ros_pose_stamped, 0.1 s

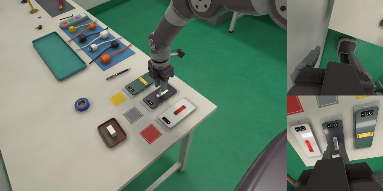R 540 -276 68, 0 0 -100, 99 -13 0, 26. L 391 325 257, 0 0 -100, 0 -100 0, 94. Camera 184 125 662, 49 -41 -77, -72 -69 -8
right_pose: {position: {x: 0.5400, y: -0.2763, z: 0.0676}, orientation: {x: -0.753, y: -0.658, z: -0.001, w: 0.001}}
right_gripper: {position: 0.0259}
left_pose: {position: {x: 0.3912, y: 0.3251, z: 0.2573}, orientation: {x: -1.000, y: 0.000, z: 0.001, w: 0.000}}
left_gripper: {position: 0.0940}

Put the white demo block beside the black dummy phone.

right_pose: {position: {x: 0.5408, y: -0.2653, z: 0.0835}, orientation: {x: -0.752, y: -0.659, z: -0.001, w: 0.001}}
right_gripper: {position: 0.0329}
left_pose: {position: {x: 0.3913, y: 0.3251, z: 0.2572}, orientation: {x: -1.000, y: 0.000, z: 0.001, w: 0.000}}
